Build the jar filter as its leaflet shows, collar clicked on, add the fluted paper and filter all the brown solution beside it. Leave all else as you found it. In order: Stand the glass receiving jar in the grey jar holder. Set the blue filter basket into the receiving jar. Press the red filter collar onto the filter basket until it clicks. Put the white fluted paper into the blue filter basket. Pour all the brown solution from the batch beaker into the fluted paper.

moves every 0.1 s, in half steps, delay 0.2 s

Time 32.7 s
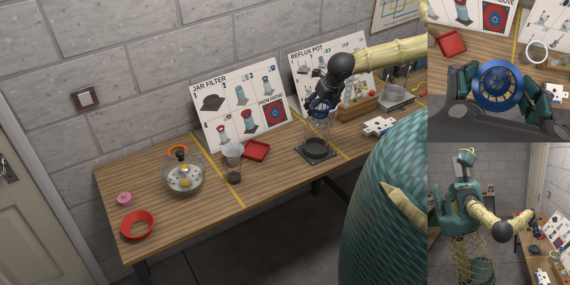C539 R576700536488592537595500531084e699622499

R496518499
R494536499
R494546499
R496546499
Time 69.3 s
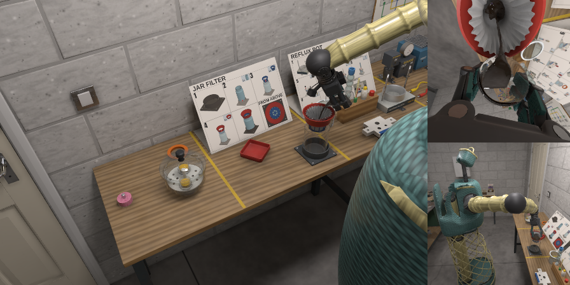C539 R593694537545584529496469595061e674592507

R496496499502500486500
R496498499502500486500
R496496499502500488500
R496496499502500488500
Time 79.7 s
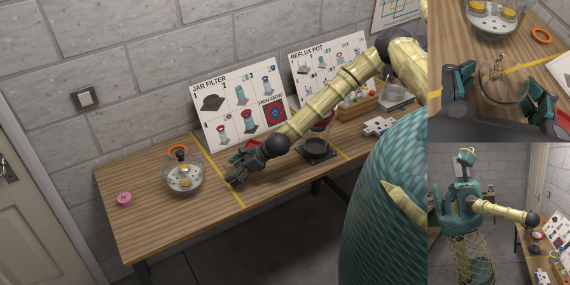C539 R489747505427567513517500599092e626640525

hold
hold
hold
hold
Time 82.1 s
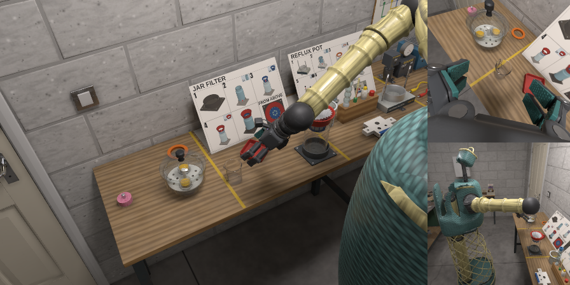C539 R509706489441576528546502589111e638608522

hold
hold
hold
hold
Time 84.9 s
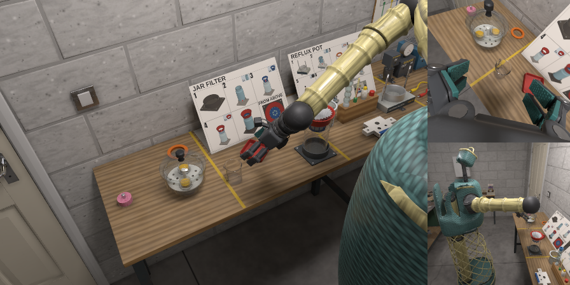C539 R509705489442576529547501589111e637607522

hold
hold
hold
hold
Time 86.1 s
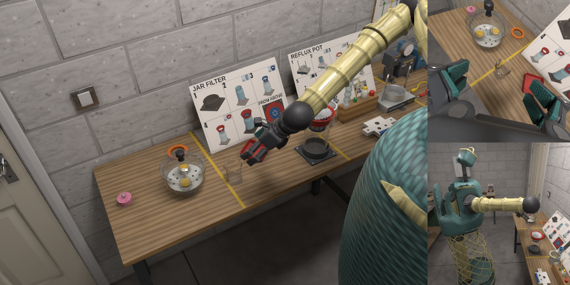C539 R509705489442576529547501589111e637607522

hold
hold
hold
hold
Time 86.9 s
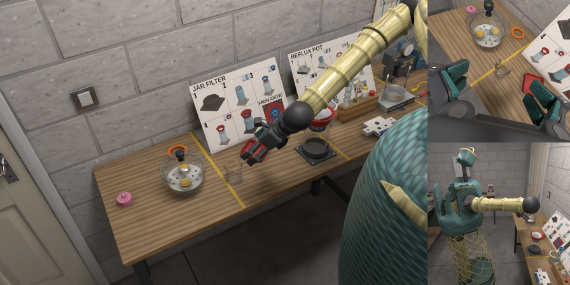C539 R509705489442576529547501589111e637607522

hold
hold
hold
hold
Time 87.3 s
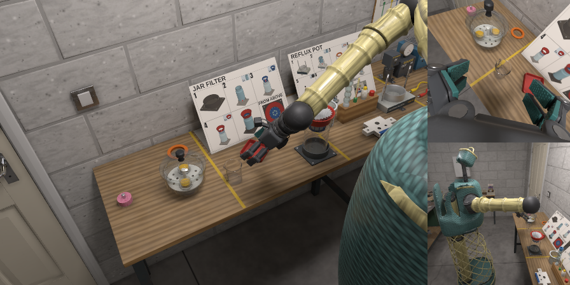C539 R509705489442576529547501589111e637607522

hold
hold
hold
hold
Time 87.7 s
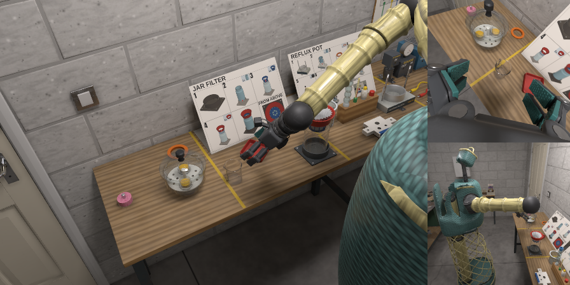C539 R509705489442576529547501589111e637607522

hold
hold
hold
hold
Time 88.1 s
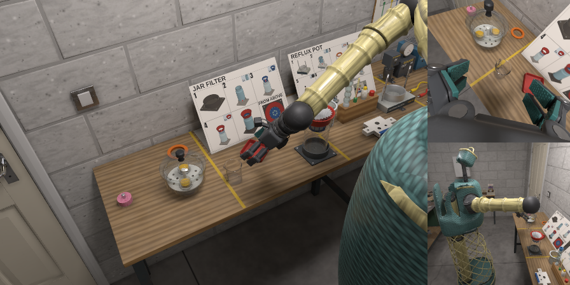C539 R509705489442576529547501589111e637607522

hold
hold
hold
hold
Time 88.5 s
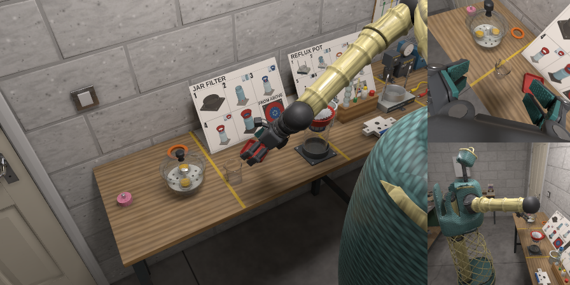C539 R509705489442576529547501589111e637607522

hold
hold
hold
hold
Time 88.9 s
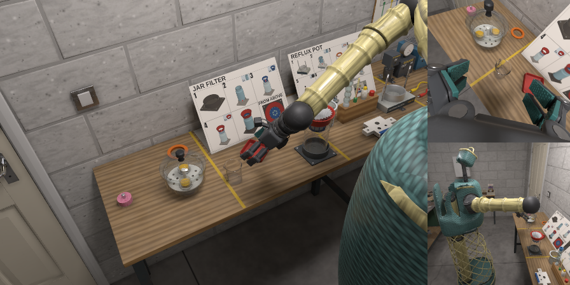C539 R509705489442576529547501589111e637607522

hold
hold
hold
hold
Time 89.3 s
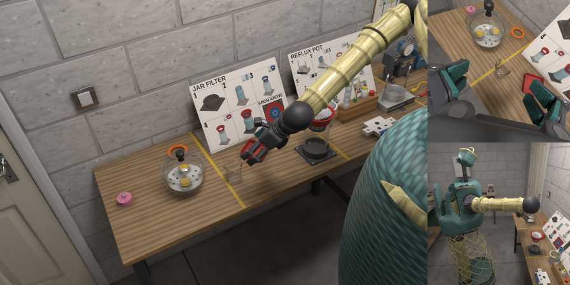C539 R509705489442576529547501589111e637607522

hold
hold
hold
hold
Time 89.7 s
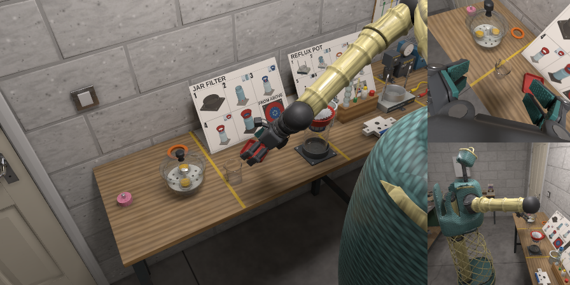C539 R509705489442576529547501589111e637607522

hold
hold
hold
hold
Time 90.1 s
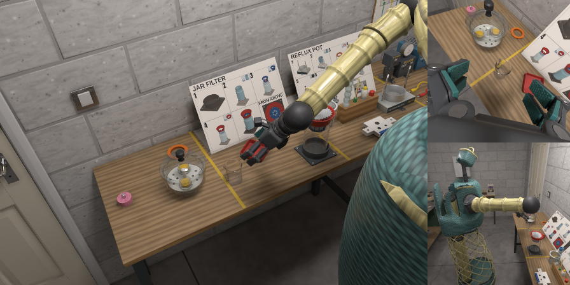C539 R509705489442576529547501589111e637607522

hold
hold
hold
hold
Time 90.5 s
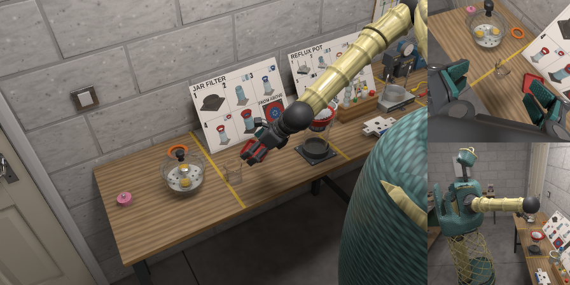C539 R509705489442576529547501589111e637607522

hold
hold
hold
hold
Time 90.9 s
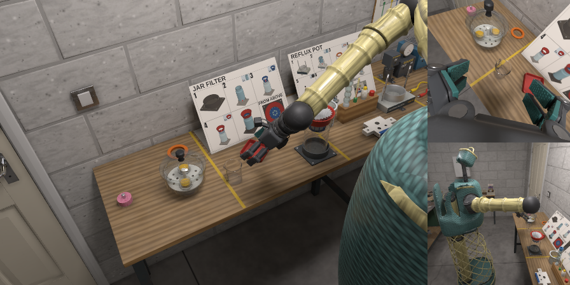C539 R509705489442576529547501589111e637607522

hold
hold
hold
hold
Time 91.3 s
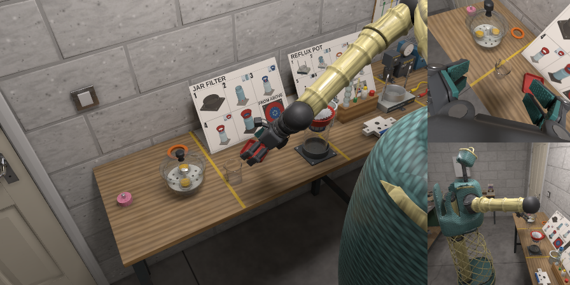C539 R509705489442576529547501589111e637607522

hold
hold
hold
hold
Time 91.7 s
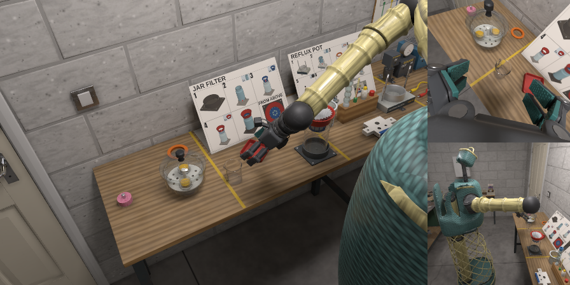C539 R509705489442576529547501589111e637607522

hold
hold
hold
hold
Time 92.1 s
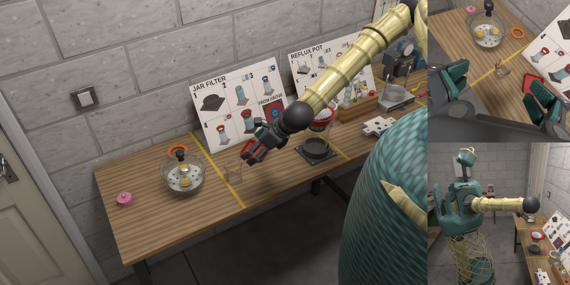C539 R509705489442576529547501589111e637607522

hold
hold
hold
hold
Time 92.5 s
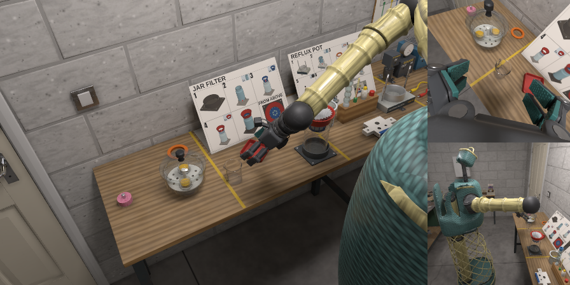C539 R509705489442576529547501589111e637607522

hold
hold
hold
hold
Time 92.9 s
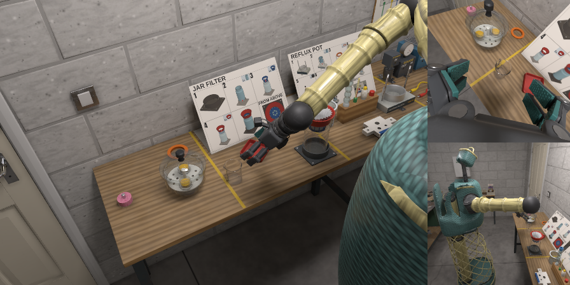C539 R509705489442576529547501589111e637607522

hold
hold
hold
hold
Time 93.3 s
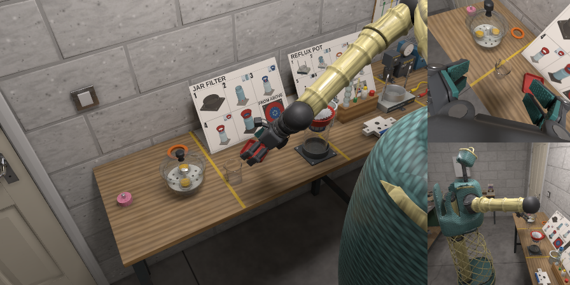C539 R509705489442576529547501589111e637607522

hold
hold
hold
hold
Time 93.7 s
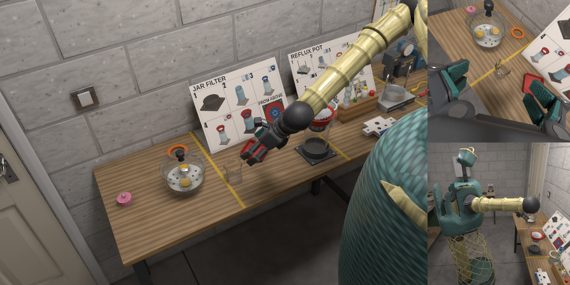C539 R509705489442576529547501589111e637607522

hold
hold
hold
hold
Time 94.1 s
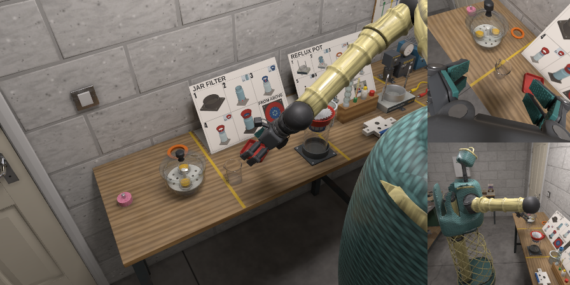C539 R509705489442576529547501589111e637607522

hold
hold
hold
hold
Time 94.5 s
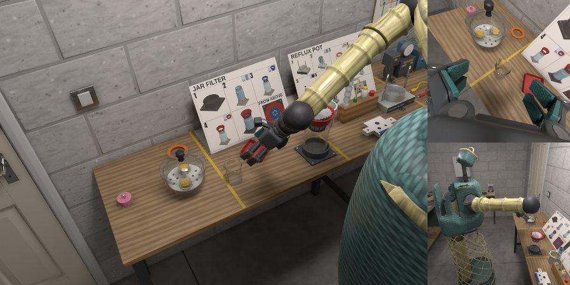C539 R509705489442576529547501589111e637607522

hold
hold
hold
hold
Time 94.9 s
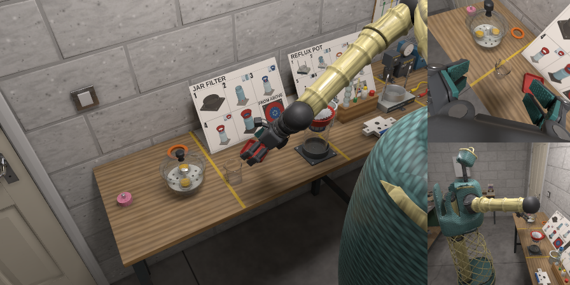C539 R509705489442576529547501589111e637607522

hold
hold
hold
hold
